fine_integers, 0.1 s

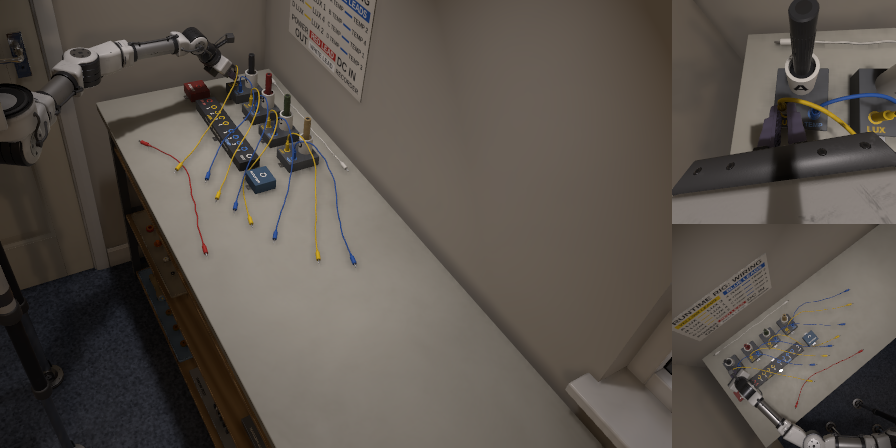R 944 422 921, 62 17 -76, 27 -96 1, 10. Base. Camera 228 -1294 2047, 42 59 -69, 86 -49 10
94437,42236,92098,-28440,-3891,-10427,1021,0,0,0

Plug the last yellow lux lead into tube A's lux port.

94436,42235,91698,-28434,-3890,-10439,12,2,0,0
